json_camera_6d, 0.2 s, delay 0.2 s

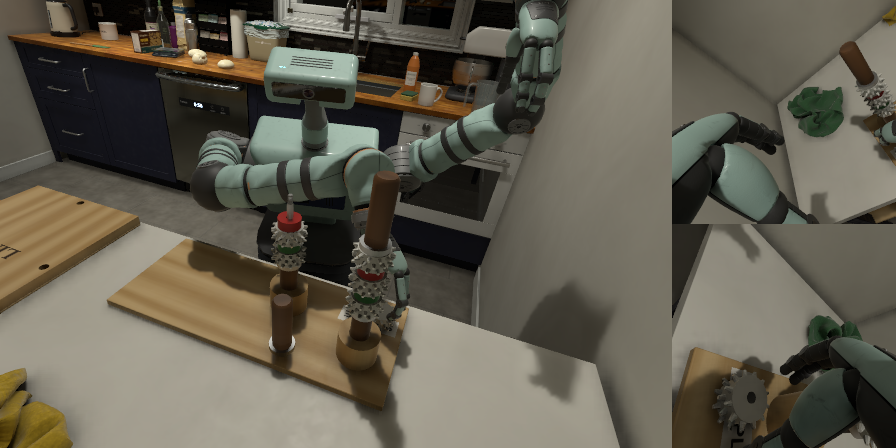R 69 117 589, -24 86 44, 57 50 -66, 71, tips 12 -2 105, 18 80 105, 3 81 106. L 240 -174 492, -9 84 54, 8 -54 84, 81, tips 13 10 103, 18 -89 104, 3 -90 105. Base. Camera 1360, 8 -84 -54
{"right": {"position": [0.069, 0.117, 0.589], "rotation": [0.788, -0.095, 0.609, 0.567, 0.496, -0.658], "gripper": 0.071, "thumb": [0.012, -0.002, 0.105], "index": [0.018, 0.080, 0.105], "middle": [0.003, 0.081, 0.106]}, "left": {"position": [0.240, -0.174, 0.492], "rotation": [-0.993, -0.118, 0.023, 0.083, -0.537, 0.839], "gripper": 0.081, "thumb": [0.013, 0.010, 0.103], "index": [0.018, -0.089, 0.104], "middle": [0.003, -0.090, 0.105]}, "base": [0.000, 0.000, 0.000]}

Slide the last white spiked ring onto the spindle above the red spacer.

{"right": {"position": [0.074, 0.128, 0.589], "rotation": [0.782, -0.069, 0.620, 0.568, 0.490, -0.662], "gripper": 0.070, "thumb": [0.012, -0.002, 0.105], "index": [0.018, 0.080, 0.105], "middle": [0.003, 0.080, 0.106]}, "left": {"position": [0.239, -0.174, 0.492], "rotation": [-0.993, -0.118, 0.023, 0.083, -0.538, 0.839], "gripper": 0.081, "thumb": [0.013, 0.010, 0.103], "index": [0.018, -0.089, 0.104], "middle": [0.003, -0.090, 0.105]}, "base": [0.000, 0.000, 0.000]}
